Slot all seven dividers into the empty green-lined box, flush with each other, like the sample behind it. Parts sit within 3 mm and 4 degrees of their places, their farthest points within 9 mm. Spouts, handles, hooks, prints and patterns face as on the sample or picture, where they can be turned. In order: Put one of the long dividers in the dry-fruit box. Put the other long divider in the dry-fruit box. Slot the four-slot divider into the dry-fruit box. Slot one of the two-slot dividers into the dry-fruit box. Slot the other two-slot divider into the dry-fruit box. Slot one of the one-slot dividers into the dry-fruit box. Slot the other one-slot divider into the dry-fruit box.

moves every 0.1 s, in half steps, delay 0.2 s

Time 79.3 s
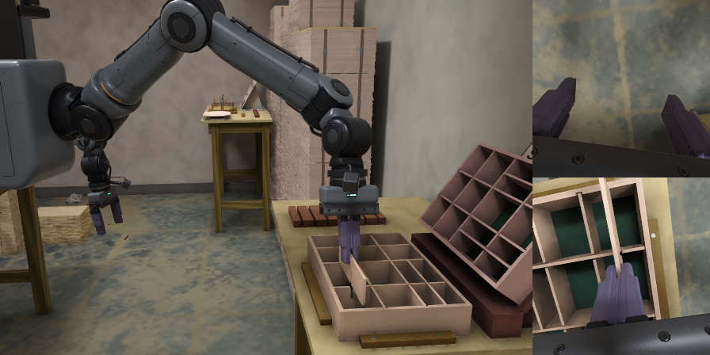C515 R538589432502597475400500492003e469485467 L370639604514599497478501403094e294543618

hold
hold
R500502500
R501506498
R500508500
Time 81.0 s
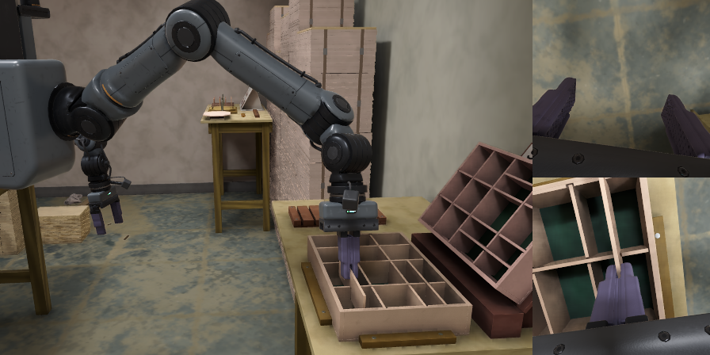C515 R538597432502597475400500492003e471490466 L371639604514599497478501403094e294543618

R500512500
R500512500
R500512500
R499512502
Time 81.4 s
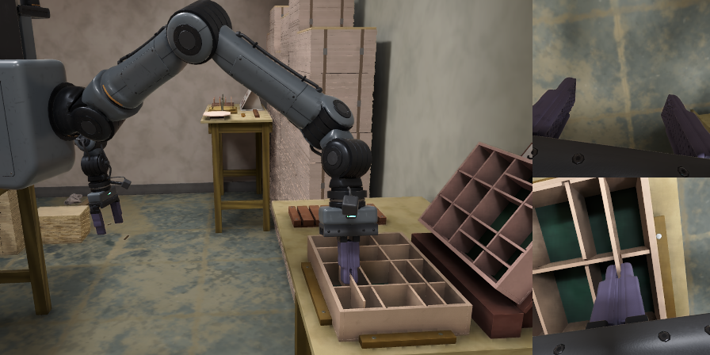C515 R538599432502597475400500492003e472491466 L371639604514599497478501403094e294543618

R499514502
R500514500
R500512500
R500512500
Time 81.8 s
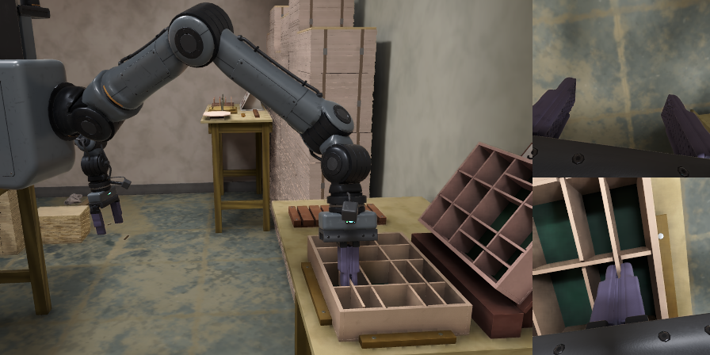C515 R538602432502597475400500492003e473492465 L371639604514599497478501403094e294543618

R499512502
R499512502
hold
hold
R497502501500500500500
